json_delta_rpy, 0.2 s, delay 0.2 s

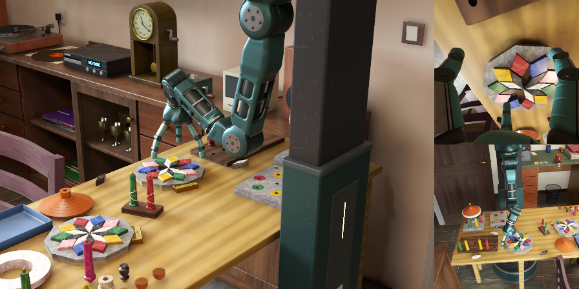R 432 -37 900, 0 0 -100, -69 72 0, 148, tips 0 -84 153, 72 42 153, -72 42 153. Base. Camera -837 1210 1615, 62 -69 -37, -75 -67 0

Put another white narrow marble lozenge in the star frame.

{"arm": {"position": {"x": 1.4, "y": -0.7, "z": 10.9}, "grip": 0.97, "thumb": {"thumb_x": 0.0, "thumb_y": 7.7, "thumb_z": 0.0}, "index": {"index_x": -4.9, "index_y": -2.8, "index_z": 0.2}, "middle": {"middle_x": 4.9, "middle_y": -2.8, "middle_z": 0.2}}}
